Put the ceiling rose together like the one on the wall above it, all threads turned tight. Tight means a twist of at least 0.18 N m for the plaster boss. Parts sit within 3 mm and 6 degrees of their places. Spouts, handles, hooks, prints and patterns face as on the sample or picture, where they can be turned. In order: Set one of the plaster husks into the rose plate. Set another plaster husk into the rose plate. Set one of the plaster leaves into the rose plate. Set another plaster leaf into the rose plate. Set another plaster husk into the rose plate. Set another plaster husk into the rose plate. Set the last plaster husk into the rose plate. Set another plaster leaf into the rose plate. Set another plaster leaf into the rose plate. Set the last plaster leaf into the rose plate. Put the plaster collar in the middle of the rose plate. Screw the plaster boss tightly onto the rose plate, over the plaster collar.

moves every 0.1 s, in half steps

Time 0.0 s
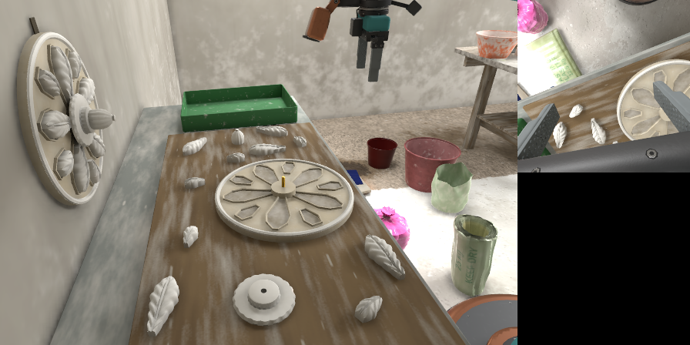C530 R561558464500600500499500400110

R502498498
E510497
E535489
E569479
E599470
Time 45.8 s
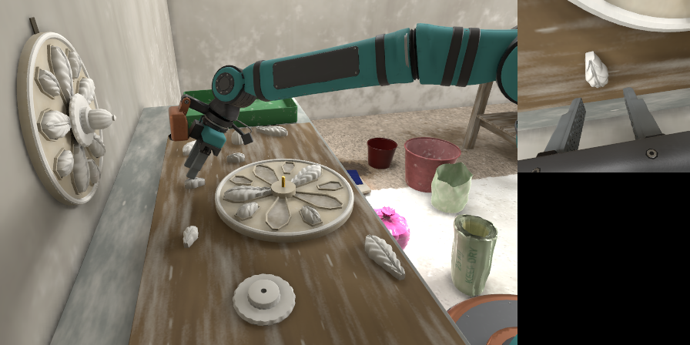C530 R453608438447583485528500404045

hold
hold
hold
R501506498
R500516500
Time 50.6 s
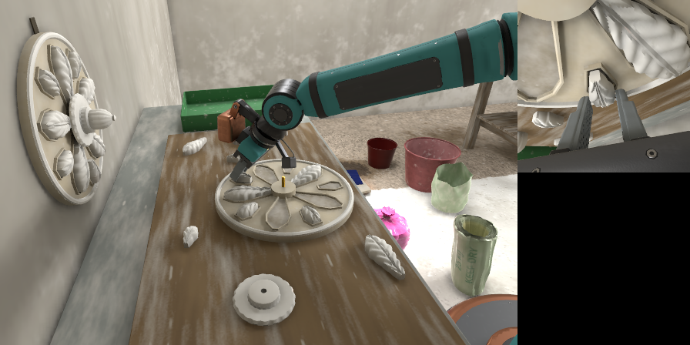C530 R482611439451583525453499412028

hold
hold
hold
R502498499502500499513
hold
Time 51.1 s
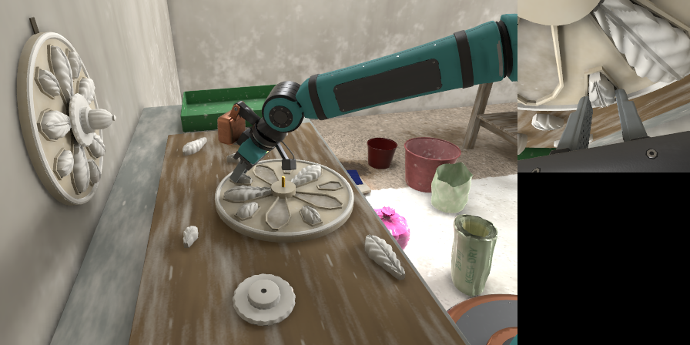C530 R482612439451583526453500412028

hold
R502498499500500500500
hold
hold
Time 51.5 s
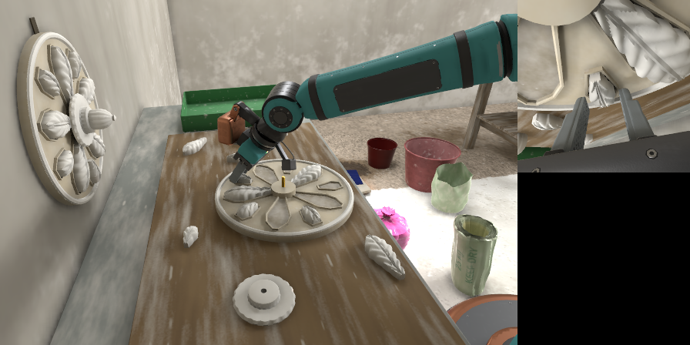C530 R482612439451583526453500412042

hold
hold
R503490496
R503476496
R501458506500496500500
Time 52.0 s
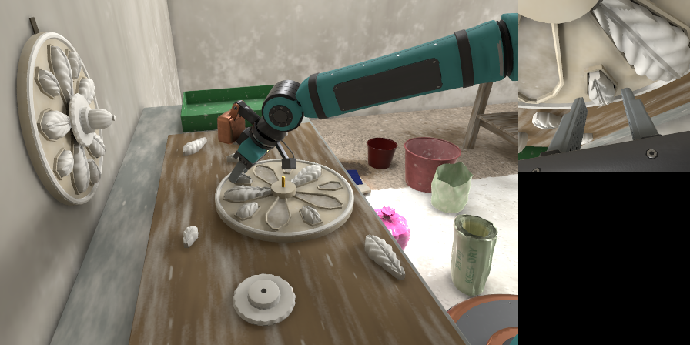C530 R482610439451583526453500412041

R500444525500486500500
R496446547500474500504
R494460568500464500500
R492480578500456500500
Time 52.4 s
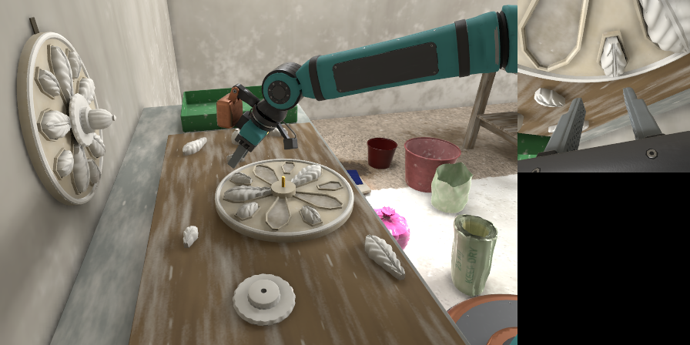C530 R482604444449584521463500407045

R491494585500452500500
R493506587500452500500
R494510588501452502500
R496516584500452502500
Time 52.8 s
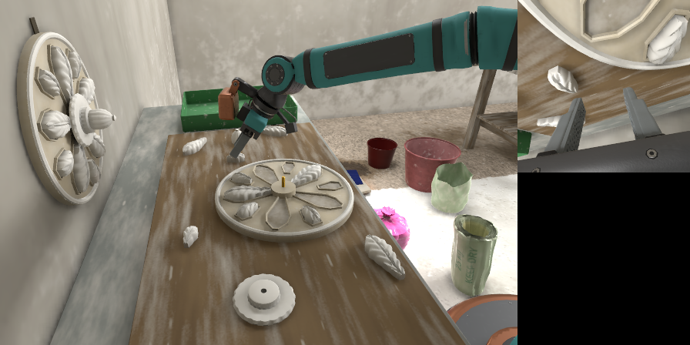C530 R480604459445584505490500400045

R496518577500456502500
R496516564500462500500
R496512550502472500500
R498508532502480500500
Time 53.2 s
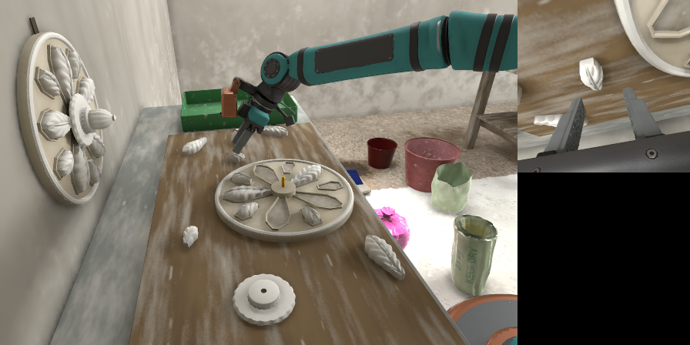C530 R479607469445584495509500400045

R501502516
hold
hold
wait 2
R502508498
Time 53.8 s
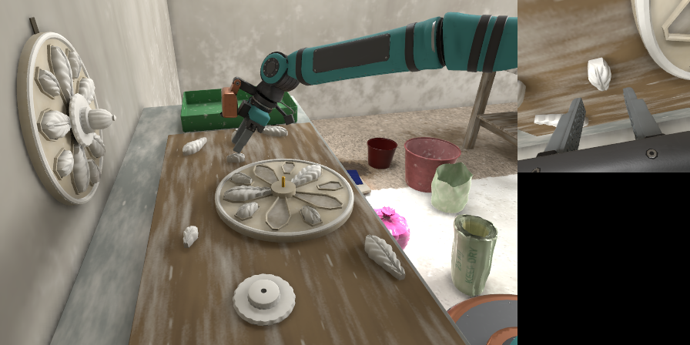C530 R479608471446584493513500401045

R500518498498502500500
R500530498
R500536498
R502532498
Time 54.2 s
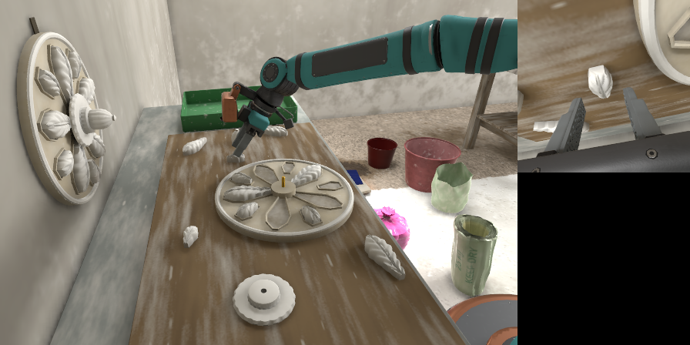C530 R479611471446584493513500401045

R502524498
R502512498
hold
hold
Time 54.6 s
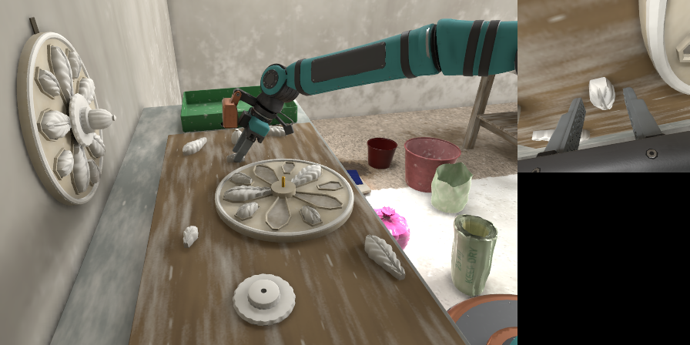C530 R479615471446584493513499401045

R502498498500500500460
R502498498500500500460
R502498498500500500462
hold
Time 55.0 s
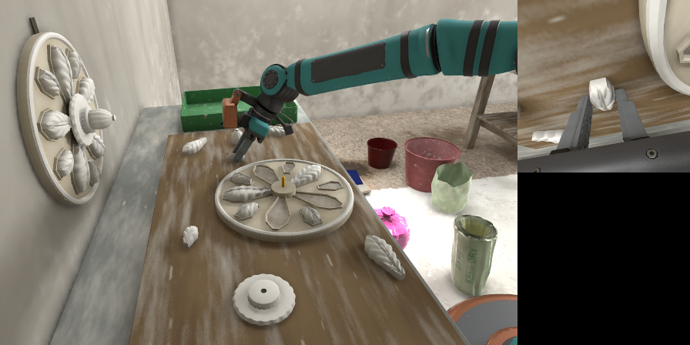C530 R479615471446584493513499401028

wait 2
R507484495
R514470488
R536452474
R558440457
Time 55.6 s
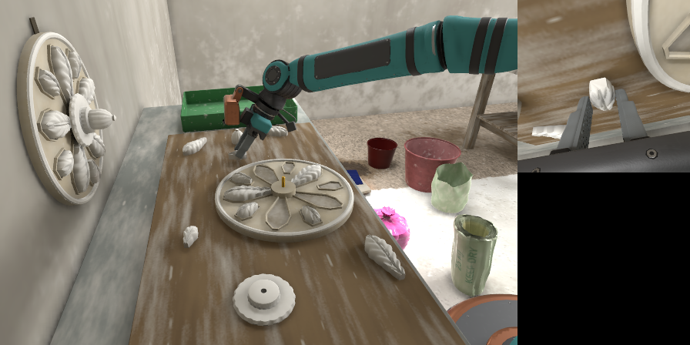C530 R482611469446584493513499401028

R582438440
R598442428500498500500
R609450419
R614458416
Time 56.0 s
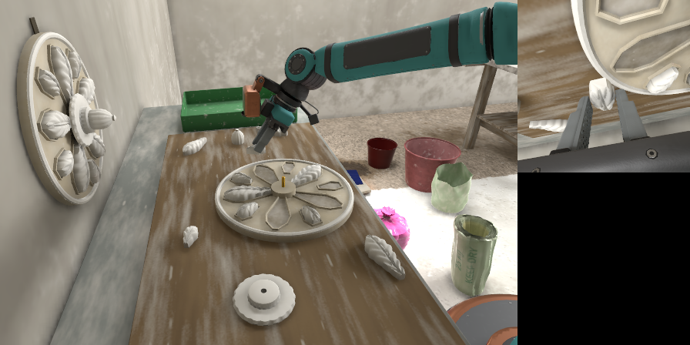C530 R496603459445583492513500401028

R616466414
R618472415
R619478413
R621486413500498500500
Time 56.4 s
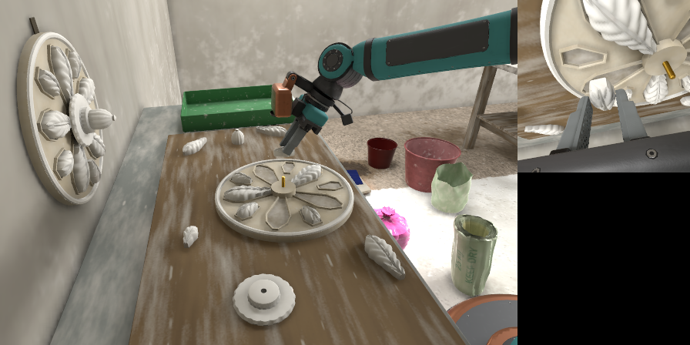C530 R514599446445583492513500401028

R619496413
R616510415
R606528422
R590542434
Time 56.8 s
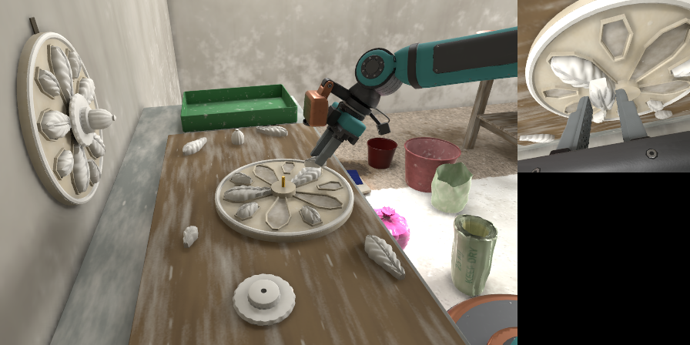C530 R531601433445583492514500401028

R563548454
R538546473
R518532486
hold
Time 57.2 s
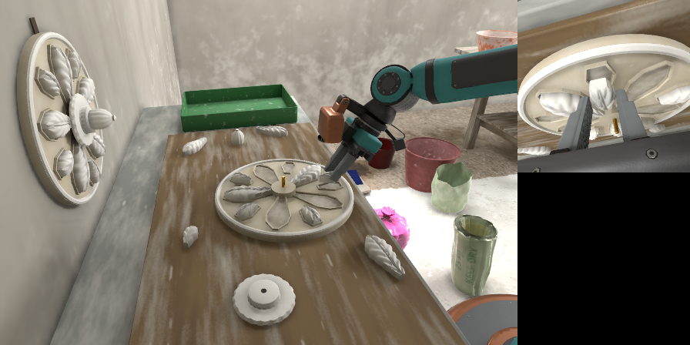C530 R537608428445583492514499401028

hold
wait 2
R502502500500498500500
R502508500
R502514500
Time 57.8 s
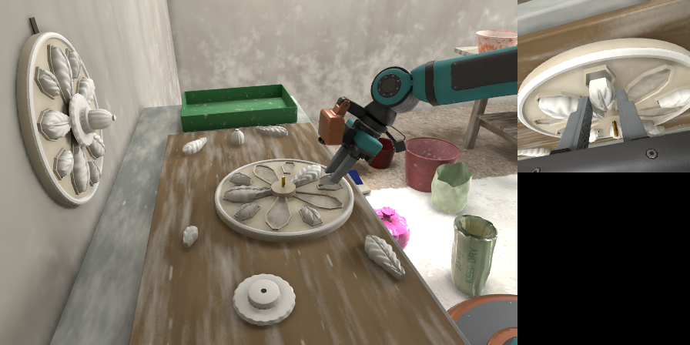C530 R537609428446583491515499401028

R502516498
R502514498
R502510498
hold
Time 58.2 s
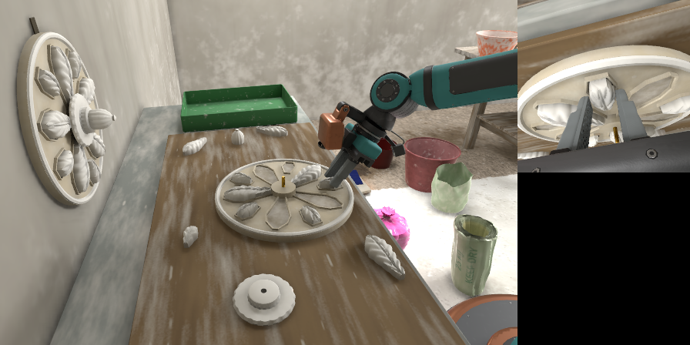C530 R537611428446584491515499401028

hold
hold
R502498498500500498513
hold
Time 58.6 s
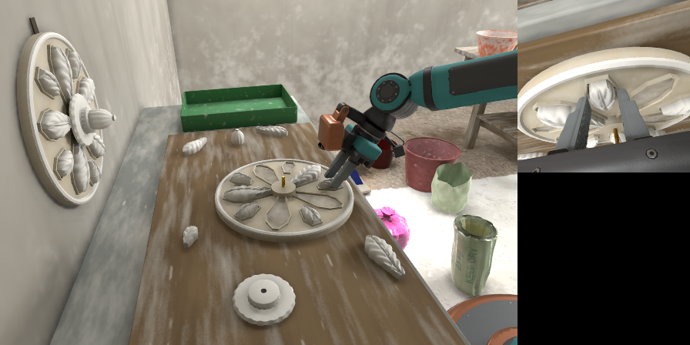C530 R537612428446584491515499401041

hold
R502498500
R502496500
R500482500
R496464497
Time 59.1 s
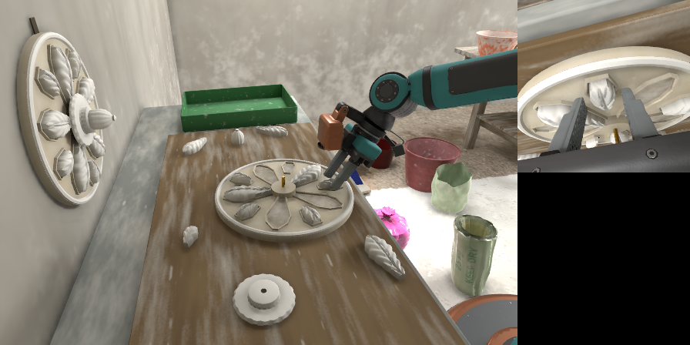C530 R537611428447584491515499401041

R480438487500502502500
R457420475500504502524
R427422459500508500500
R400436447500510500500
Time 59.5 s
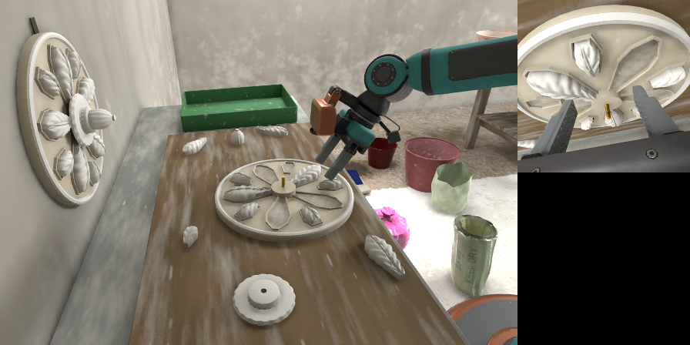C530 R530600425446584493513499401065

R381458438500512500500
R371476432500514502500
R369492428500514502500
R367502429500514502500
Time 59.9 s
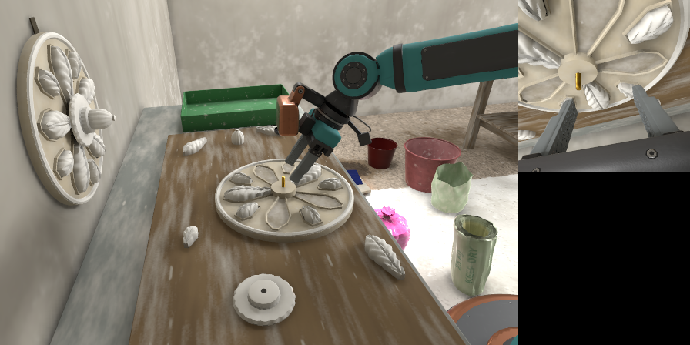C530 R511596415446584497505500400065

R366510428500514502500
R367516428500514502500
R368522429500512502500
R370524429500512500500
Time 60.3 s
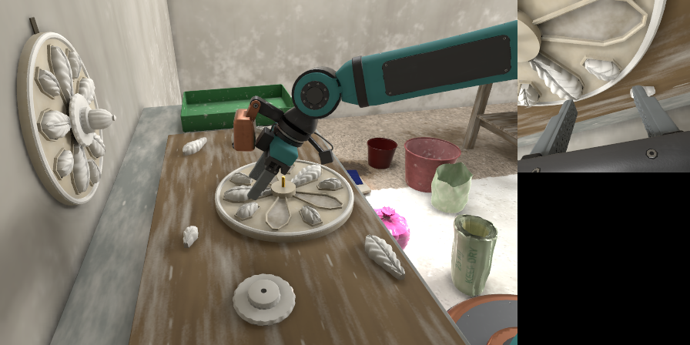C530 R490599404446584501498500400065

R369528430500512500500
R372530432500514500500
R377532436500512502500
R388530441500512502500
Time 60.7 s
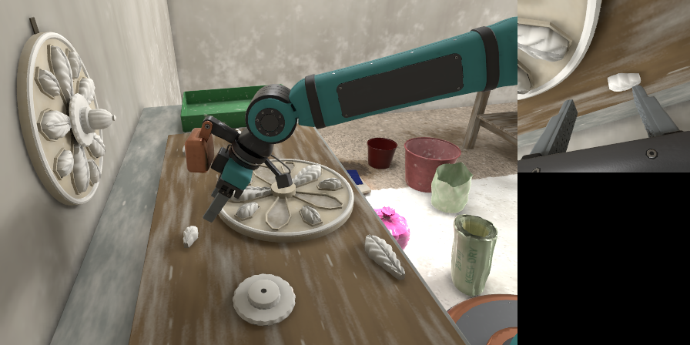C530 R470604394446584505491500400065

R412524451
R436518464500506502500
R463508478500504502500
hold
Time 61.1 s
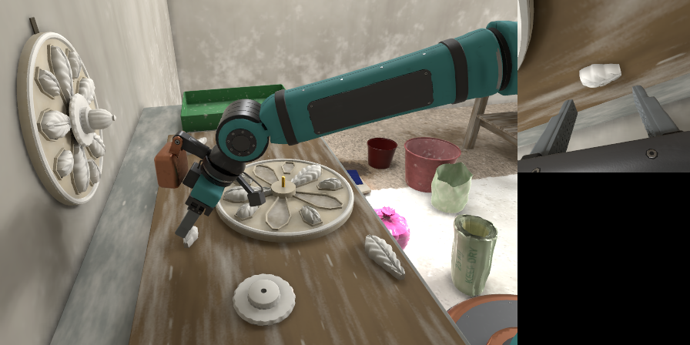C530 R460607388446584507487500401065

hold
R500498498
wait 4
R502498502
hold
hold
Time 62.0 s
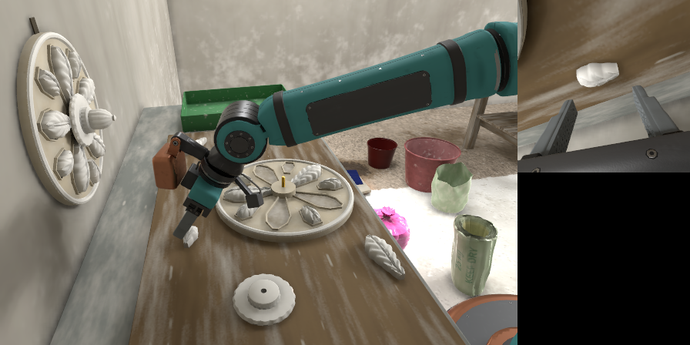C530 R459608388446584507487500401065

R502508502
R502518504
R502530504
R502536504500502498500
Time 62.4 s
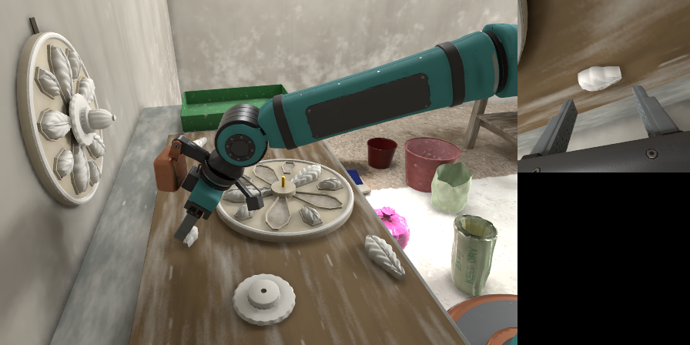C530 R459610389446584507487500401065

R502532502
R500524500
hold
hold
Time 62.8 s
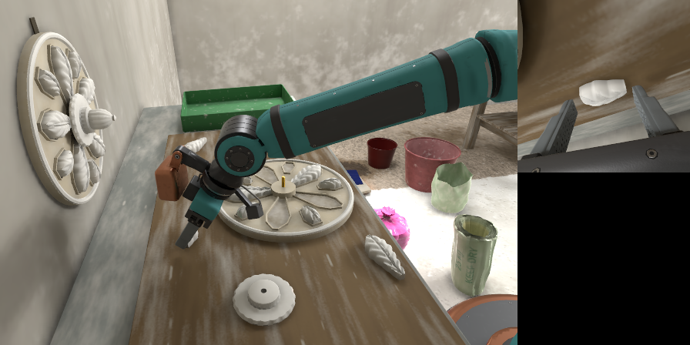C530 R459615389447584507486500401065

R502500500
R502498500500500502460
R502498500500500502460
R502498500500500500460
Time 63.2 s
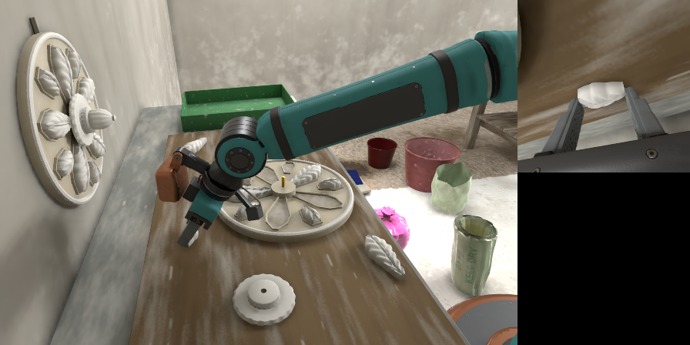C530 R459615389446584507486500401049

R504498499500500500490
R502498500500500500490
R502498500500500500490
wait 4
R505480503
R512464511
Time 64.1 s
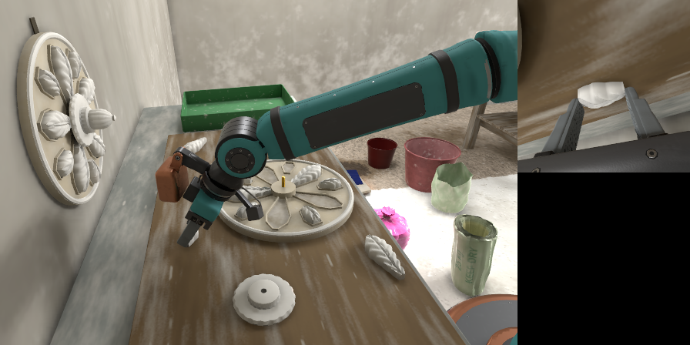C530 R459615389447584507486500401049

R531442532
R552432557
R572434585
R589442603500502500500
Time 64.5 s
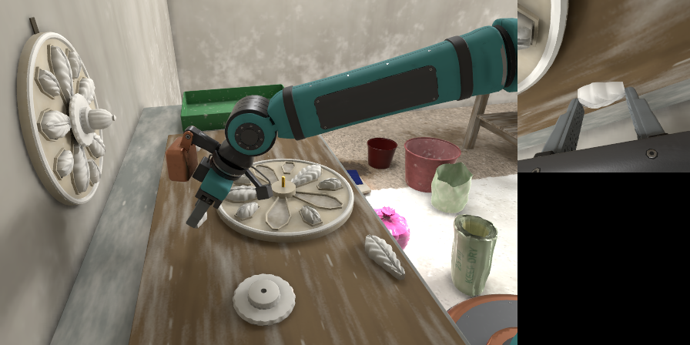C530 R465606396446584507486500401049

R596456614
R601468617
R604478619502502500500
R604486620
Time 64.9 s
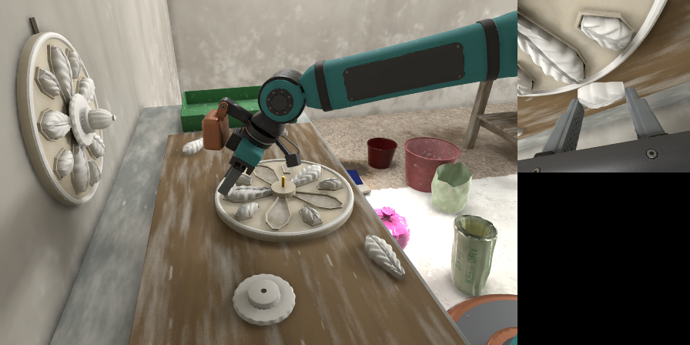C530 R480601414447584507486500401049

R604492620502502500500
R605498620
R605506620500504500500
R605514618
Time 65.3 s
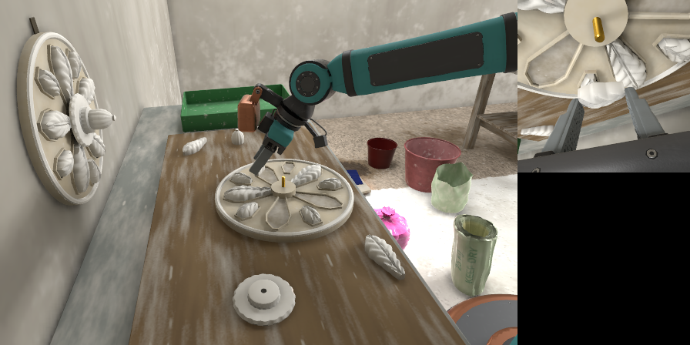C530 R494600430446584508485500401049

R598522613
R589530601
R567534578
R547536551
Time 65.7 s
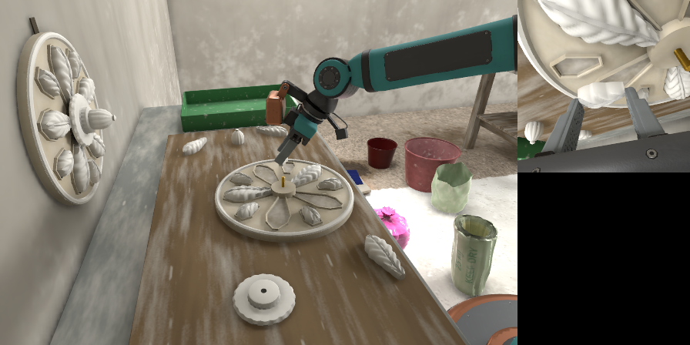C530 R510604449446584508484499401049

R527526526
hold
hold
hold
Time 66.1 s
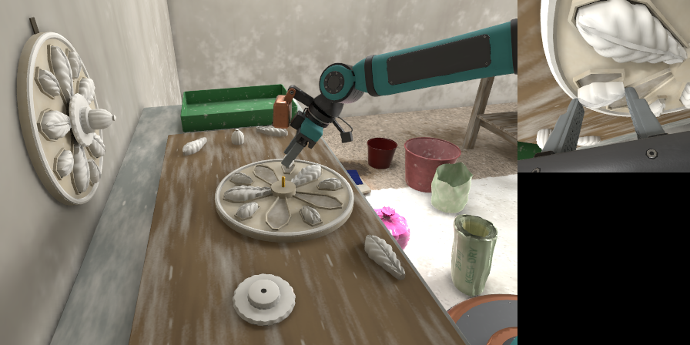C530 R513608452447584509484500401049

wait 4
R500496498
hold
hold
R501502496
R501508496502502500500
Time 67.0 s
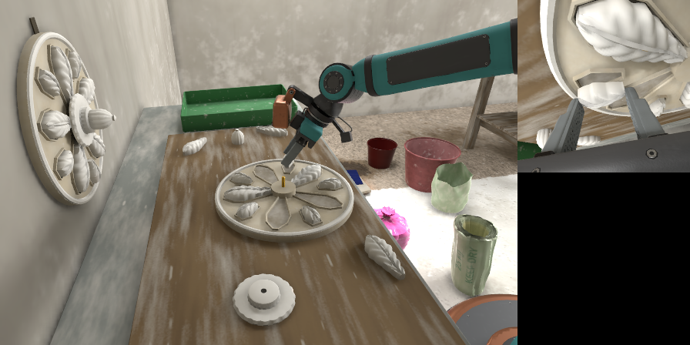C530 R513608452447584509484500401049

R501514496
R502516498
R502514498
R504510499
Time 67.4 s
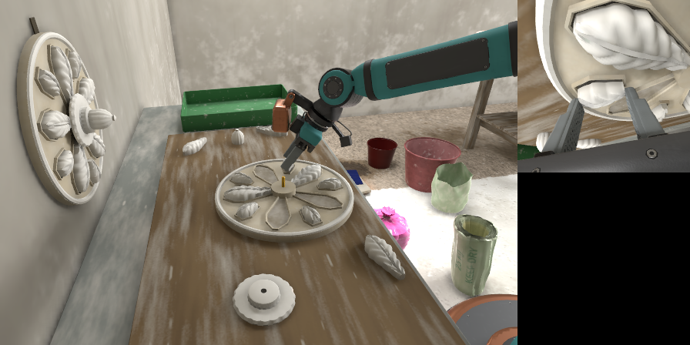C530 R512611452447584510483501401049

hold
R502502500
hold
R502498498
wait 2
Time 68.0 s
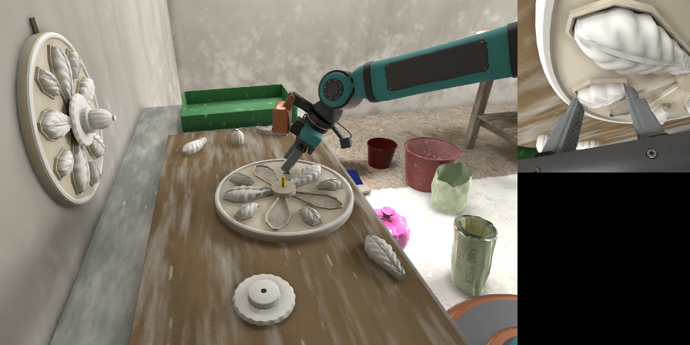C530 R513612452447584510483501401049

R502498498500500500512
hold
hold
hold
R502488498
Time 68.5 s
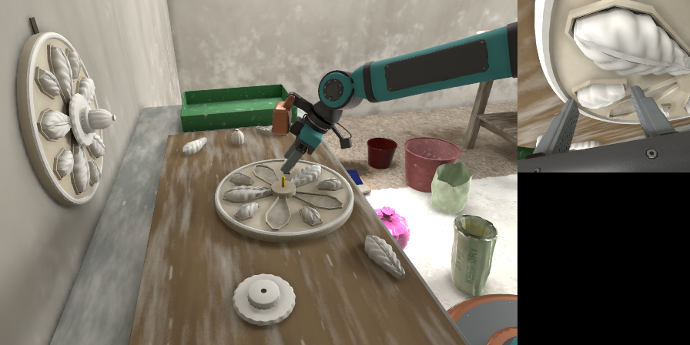C530 R513612452447584510483501401061

R502474498
R500452510
R500432533500504500500
R496428568500508500500
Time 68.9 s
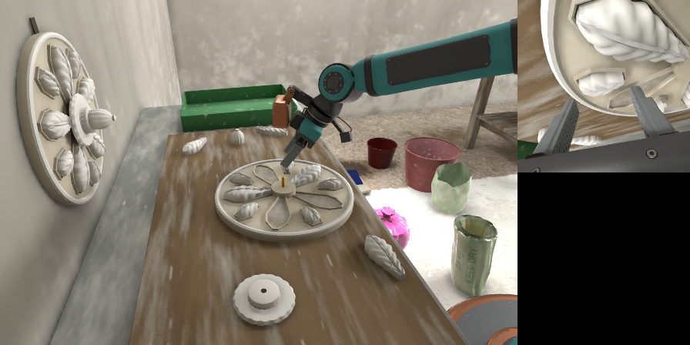C530 R512607453447584510483501402061

R491442601500512500500
R487464627500514502500
R487484644500516502500
R488498648500516502500
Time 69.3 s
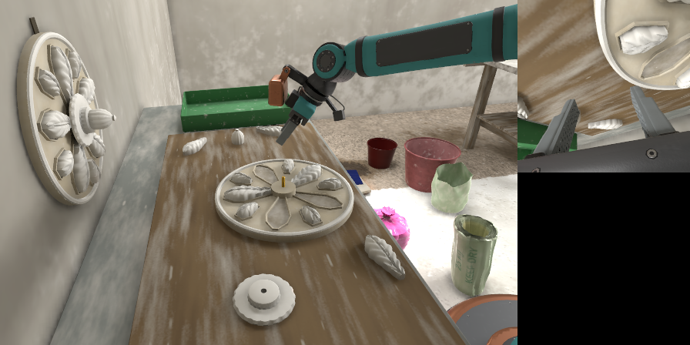C530 R511600470448584513476500403061

R488508649500516502500
R488518648501516502500
R487522648501516502500
R488526642503516501500
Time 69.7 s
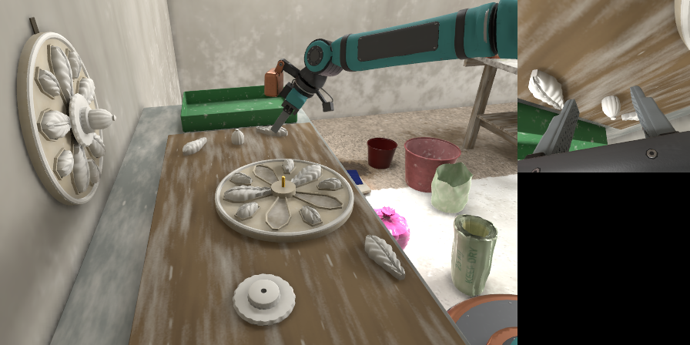C530 R508602493448584517468499405061

R490526632503516501500
R492524613503514501500
R494518586
R497512557501506502500
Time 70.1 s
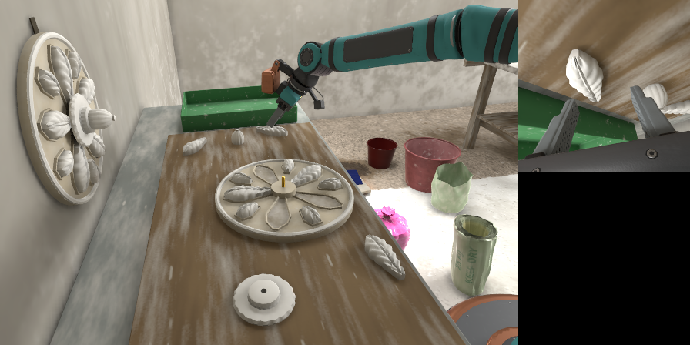C530 R507606511449584521462500408061

hold
hold
R501498502
hold
hold
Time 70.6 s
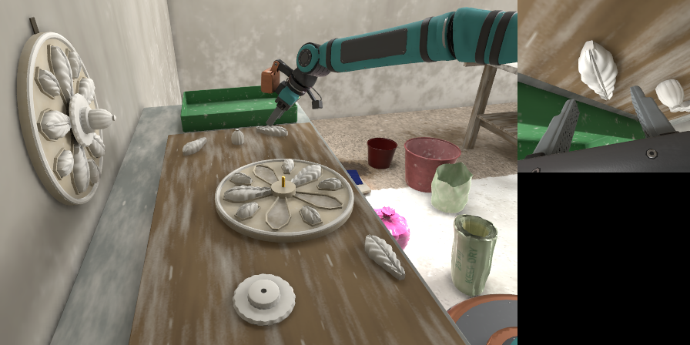C530 R506607516449583522460500408061

R502508499
R502518499
R502532499502502499500
R500538500
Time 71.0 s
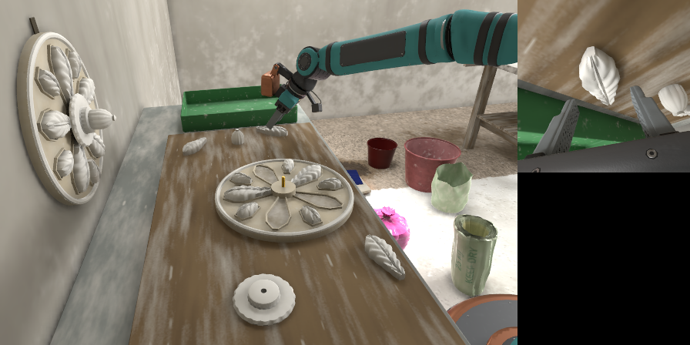C530 R506611517449583522460500409061

R502534499
R501524497
R501512497
hold
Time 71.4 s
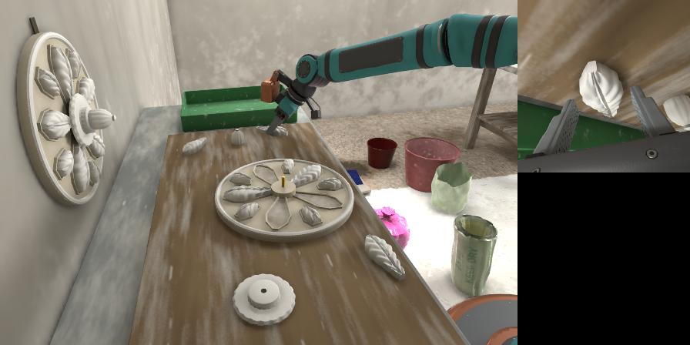C530 R506615517450583523459501409061

hold
R502498499500500500460
R502498499500500500460
R502496499501500502460
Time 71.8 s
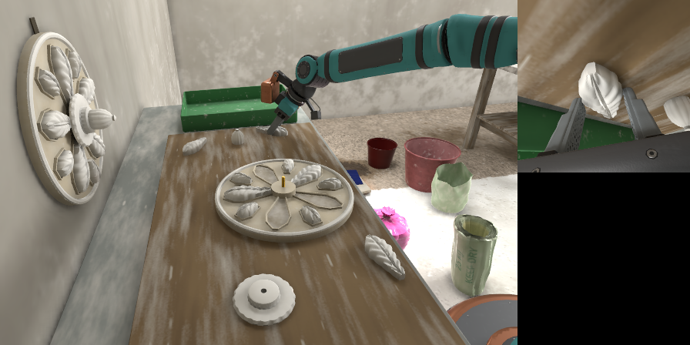C530 R506615517450583523459501409045

R504496498501500502490
R504496498500500500490
R504498498500500500490
hold
R501496497
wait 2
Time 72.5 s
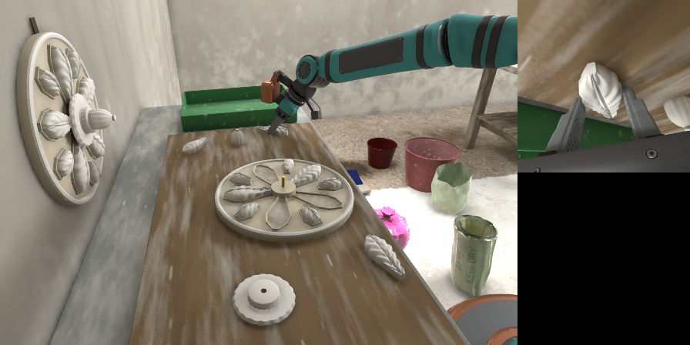C530 R506615517449583523459500409044

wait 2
R501482493
R502466484500504500500
R503446462500512500500
R501432434500522500500
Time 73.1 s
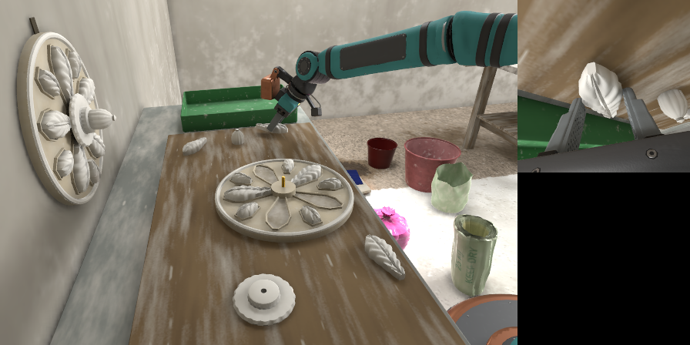C530 R506611514450583524456500410044

R500428405500532500500
R500430386500538500500
R499438372500542500500
R500446365501544502500
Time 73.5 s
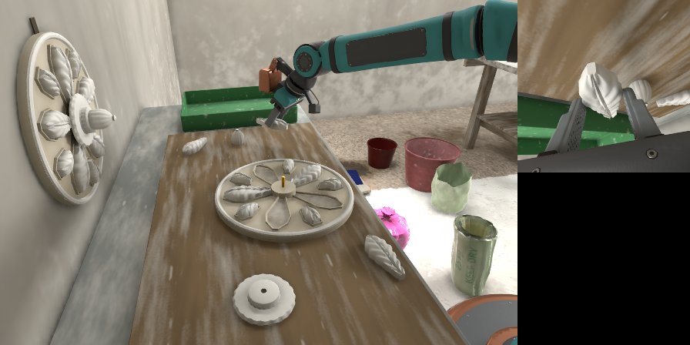C530 R506601497456583534439500420044

R502454361500546500500
R501460358500548500500
R502464357500548500500
R502468357500548500500
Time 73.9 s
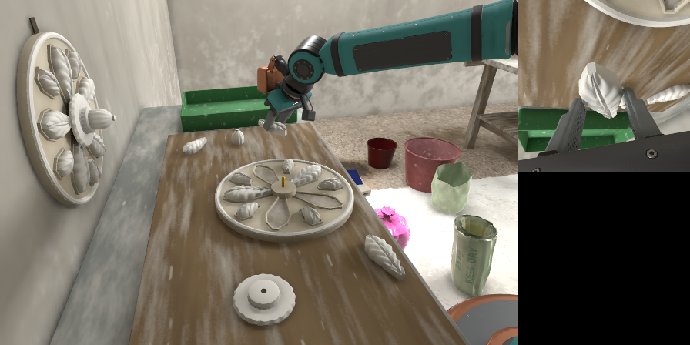C530 R506595475466583544422501438044

R502474355500548500500
R501478354500550500500
R502482354500550500500
R502486352500550500500
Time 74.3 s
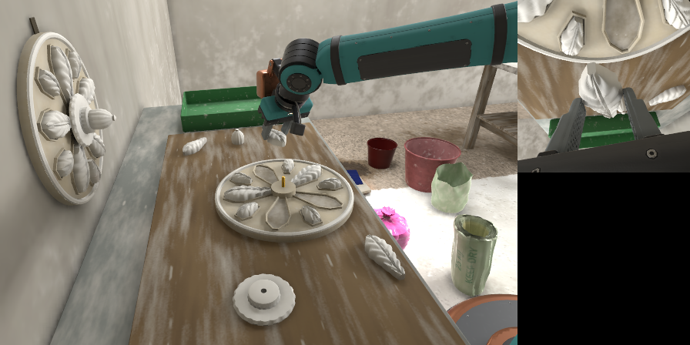C530 R506592453479583552408501460044

R504490351500550500500
R503496351500550500500
R502504349500550500500
R502512350498548500500
